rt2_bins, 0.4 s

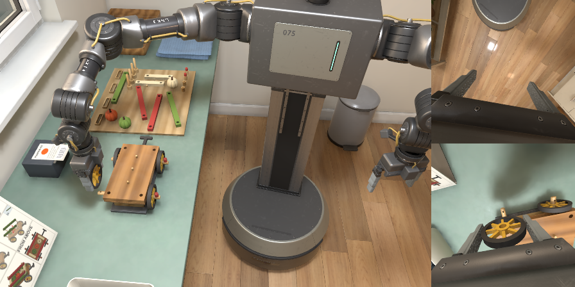R 521 -571 900, 0 1 -100, -99 -17 0, 83. L 364 298 941, 0 0 -100, -41 91 0, 110. Base. Camera 1095 -26 1761, -67 -18 -72, -25 97 0

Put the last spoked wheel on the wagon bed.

0 130 113 72 128 128 128 86 128 128 128 128 128 128 0 128 128 128
